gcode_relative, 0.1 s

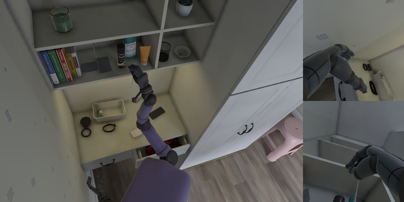R 463 -351 883, 90 -30 32, -31 9 95, 0, tips 17 36 104, 26 50 106, 7 50 106. L 488 70 165, 43 -90 -6, -85 -43 30, 83, tips 17 11 104, 26 -92 107, 7 -92 107. Camera 118 291 1688, 18 -53 -83, -89 -44 9

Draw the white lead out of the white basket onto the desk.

T1 G91 G1 X0.1 Y-0.5 Z4.6 A0.0 B-0.6 C0.2 S0.0
